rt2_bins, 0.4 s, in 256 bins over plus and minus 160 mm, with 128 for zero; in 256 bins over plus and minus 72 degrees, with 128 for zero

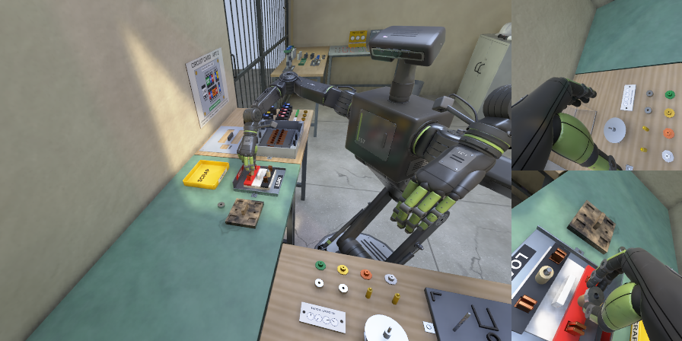R 480 -273 927, 0 0 -100, 62 78 0, 20, tips 16 30 124, 25 63 125, 7 67 125, -10 42 56, -22 42 51. L 337 372 1172, 0 0 -100, -100 0 0, 96, tips 15 12 123, 21 -106 124, 4 -106 125, -13 -107 122, -28 -104 102. Base. Camera 739 587 1537, -25 -78 -58, -93 36 -8

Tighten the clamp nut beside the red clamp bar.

0 127 129 128 128 128 80 241 128 128 128 128 128 128 128 128 128 128 128 128 128 128 128 128 128 128 128 128 128 0 128 128 128 128 128 128 128 128 128 128 128 128 128 128 128 128 128 128
